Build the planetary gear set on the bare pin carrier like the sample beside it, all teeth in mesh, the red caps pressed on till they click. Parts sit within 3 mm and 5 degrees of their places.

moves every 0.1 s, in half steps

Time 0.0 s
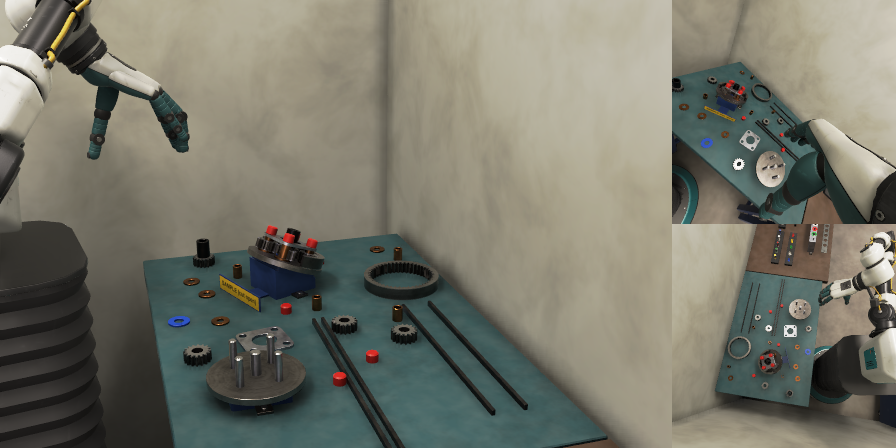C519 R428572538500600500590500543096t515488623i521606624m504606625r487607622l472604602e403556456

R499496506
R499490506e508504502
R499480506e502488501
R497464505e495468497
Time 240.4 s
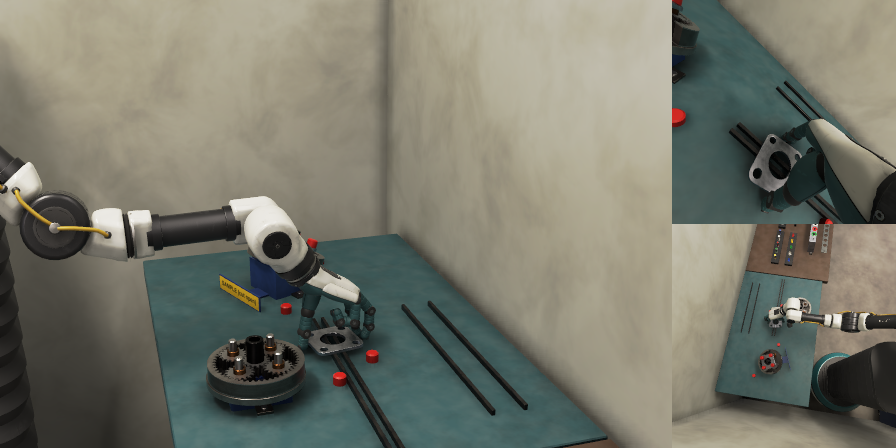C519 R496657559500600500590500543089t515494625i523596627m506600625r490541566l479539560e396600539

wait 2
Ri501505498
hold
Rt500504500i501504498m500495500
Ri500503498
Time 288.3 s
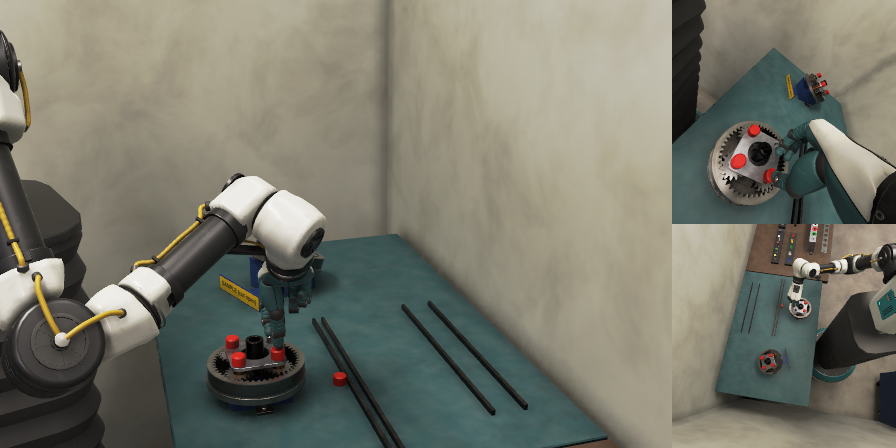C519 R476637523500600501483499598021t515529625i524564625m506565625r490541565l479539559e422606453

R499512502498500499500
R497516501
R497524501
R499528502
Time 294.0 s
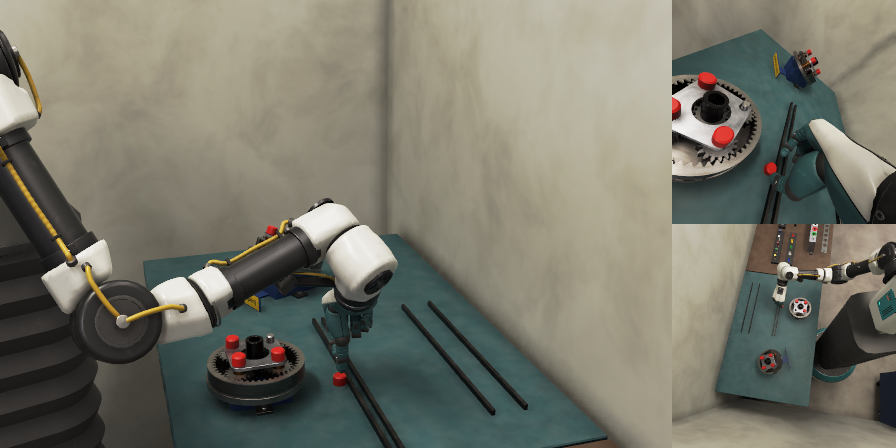C519 R498651529500600504483496599016t515525624i515568625m506543575r490540566l479539559e433607473

R502534501
R499530502
R497522501
R497516501
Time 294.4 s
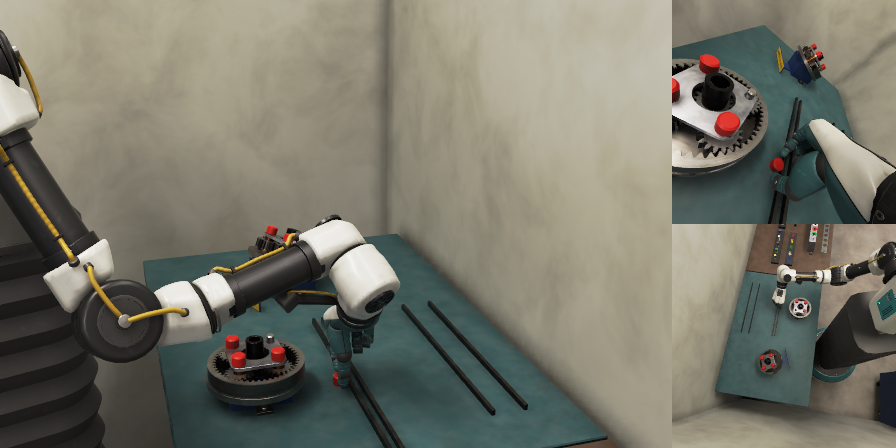C519 R499657529499600504483496598016t515525624i515568625m506543575r490540566l479539559e433608475

hold
R497502501500500500500
hold
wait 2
Rt500506500i500496500
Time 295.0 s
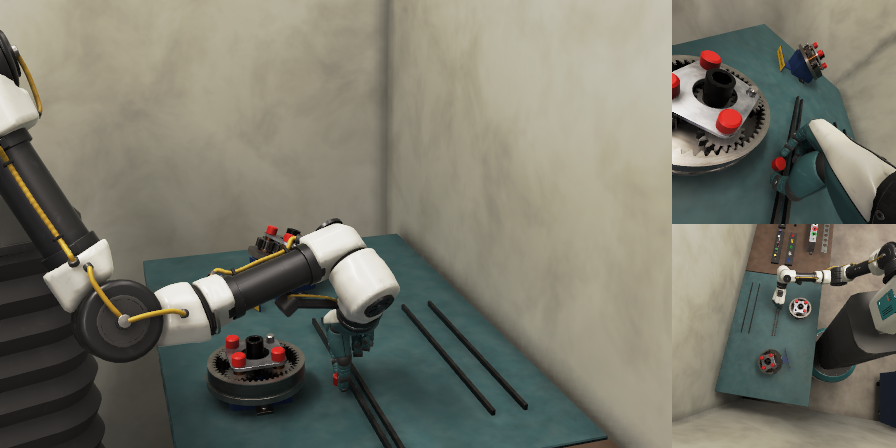C519 R499658529499600504483496598016t515525624i515568625m506543575r490540566l479539559e433608475

hold
Ri500496500
Rt500504500i501496500
Rt500504500i501496500
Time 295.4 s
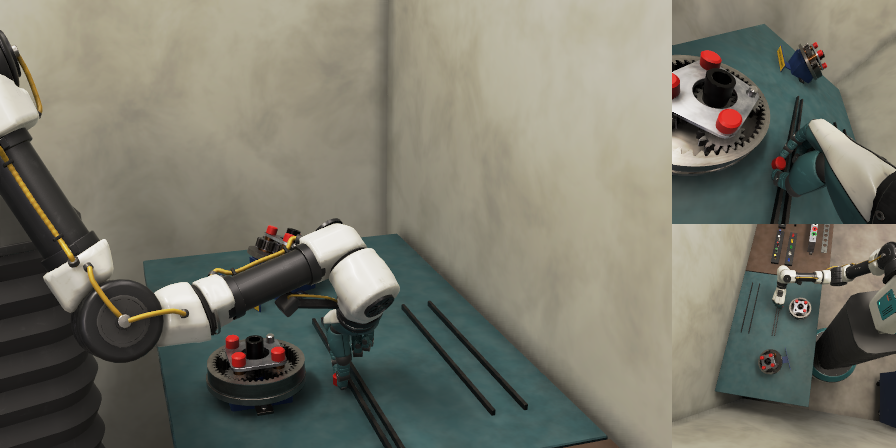C519 R499658529499600504483496598008t515531625i516564626m506543574r490540566l479539559e433608475

Rt499500500i500499500
Rt500505498i500495498m500500499r500500499
Rt501511496i501489496m500500497r500500497l500500498
Rt502514496i502487496
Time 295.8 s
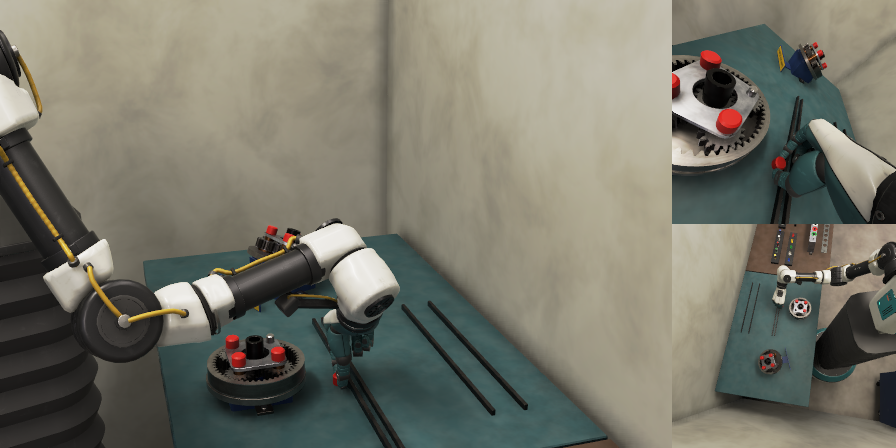C519 R499658529499600504483496598006t515532624i515562625m506544573r490540564l479539558e433608475

Rm500500497r500500497l501500497
R497488501m500500497r500500497
R497474501m500500497l501501497
R493458501m500500497r500500497
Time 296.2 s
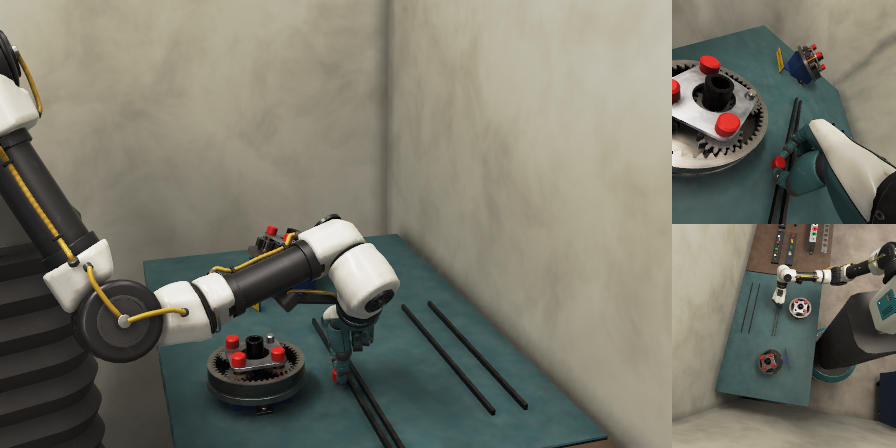C519 R499655529499600504482496598005t515533624i516562625m506544569r490540561l479539555e433608475

R483444503
R464434506m500500497r500501497l500500498
R444430507
R428434508m500500497r500501497l500501498
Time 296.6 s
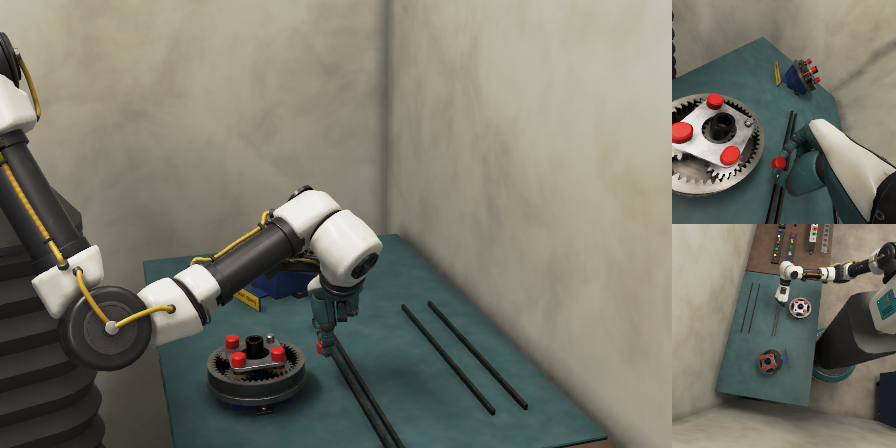C519 R491643529500600504483496598005t515533624i516562625m507544566r490541558l479540553e430608469

R422442510
R424452511m500501498r500501498l500501499
R431462510
R443478509
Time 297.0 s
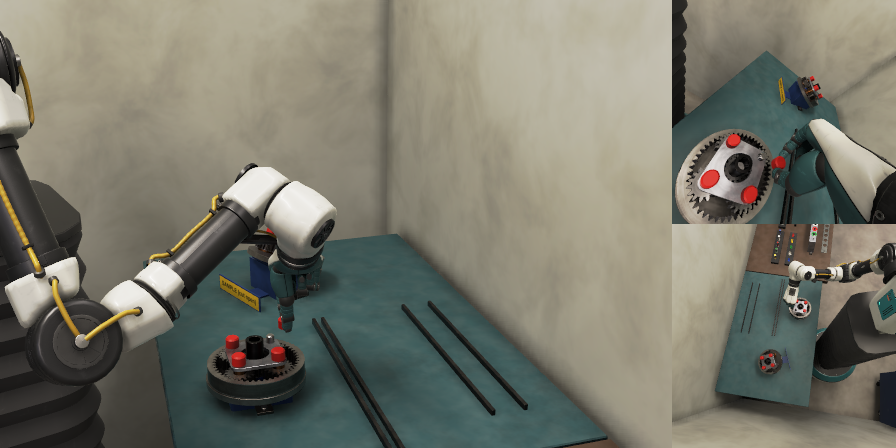C519 R478635531500600504483496598006t515533624i516562625m507545564r490542556l479541551e423610464

R457496507
R473506505
R487504505
hold
